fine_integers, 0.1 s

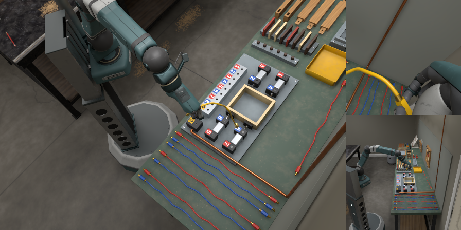R 365 -542 1248, 9 6 -99, 33 -94 -2, 2, tips 19 34 106, 19 58 107, 6 46 62. Base. Camera 325 -1015 2100, -3 50 -87, 96 -22 -16
36451,-54187,124777,-30521,-5219,-1552,247,1914,3416,10629,1859,5759,10706,629,4568,6181,0,0,0

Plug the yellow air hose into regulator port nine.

36657,-54213,124706,-30519,-5209,-1523,0,2020,4530,10050,2046,4782,10194,630,4537,6140,-947,1,-42
